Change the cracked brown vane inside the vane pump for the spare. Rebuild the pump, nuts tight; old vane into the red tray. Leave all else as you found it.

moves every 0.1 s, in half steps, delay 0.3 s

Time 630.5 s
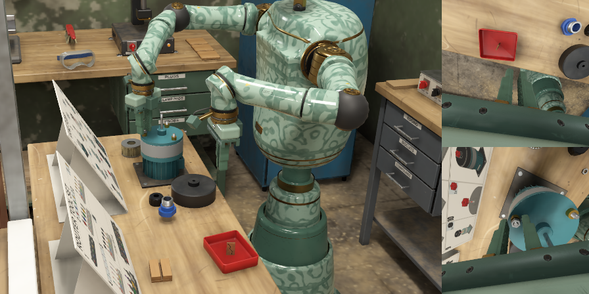C527 R448713688501600500559499581023e468642755 L508694598500600500467500594010e577644580

R501500502500396500500
R500500500500394500500
R500500500500394500500
R501500502500396500500
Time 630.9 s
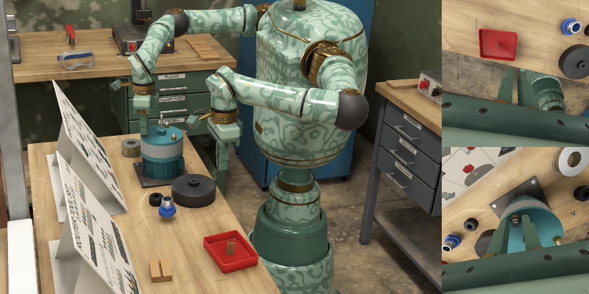C527 R448713688500600500492500600023e467647756 L508694598500600500467500594010e577644580

R502500501499396498500
R500498500500396500500
R500498500500396500500
R502500499500396500500
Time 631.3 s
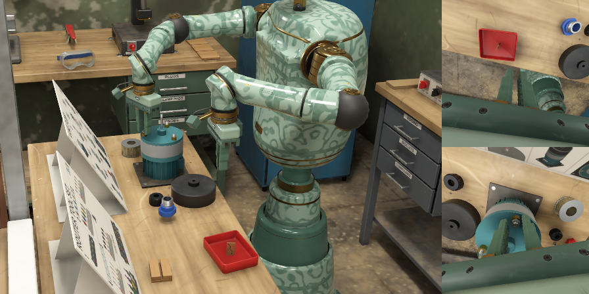C527 R448713688500600500422500563023e467652757 L508694598500600500467500594010e577644580

R500500500500396500500
R502500501500396500500
R502500501498394501500
R500500500498394501500
